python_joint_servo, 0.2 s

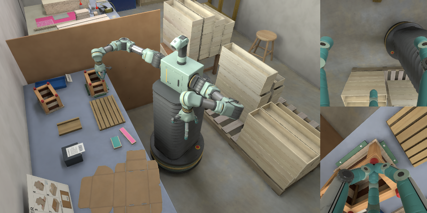R joints 111 88 -104 96 -130 121 144, 361 -571 161, -2 0 -100, 100 5 -2, 0, tips 0 -7 148, 8 5 148, -7 4 148. L joints 128 65 -99 111 -117 137 -79, 381 353 320, 0 0 -100, 24 -97 0, 142, tips 0 82 147, 71 -41 147, -71 -41 147. Torso joints 309. Base. Camera 1144 899 1444, -49 -49 -72, -71 71 0
right.servo_j([1.943, 1.528, -1.814, 1.676, -2.272, 2.118, 2.514])
right.gripper.move(0.000)
right.move_thumb(0.000, -0.007, 0.148)
right.move_index(0.008, 0.005, 0.148)
right.move_middle(-0.007, 0.004, 0.148)
left.servo_j([2.229, 1.131, -1.724, 1.945, -2.044, 2.394, -1.371])
left.gripper.move(0.142)
left.move_thumb(0.000, 0.082, 0.147)
left.move_index(0.071, -0.041, 0.147)
left.move_middle(-0.071, -0.041, 0.147)
torso.move(0.309)
base.move(0.000, 0.000, 0.000)

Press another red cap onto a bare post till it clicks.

right.servo_j([1.932, 1.540, -1.813, 1.684, -2.249, 2.076, 2.535])
right.move_thumb(0.000, -0.001, 0.145)
right.move_index(0.001, 0.001, 0.144)
right.move_middle(0.001, -0.001, 0.144)
left.servo_j([2.228, 1.130, -1.724, 1.943, -2.044, 2.393, -1.371])
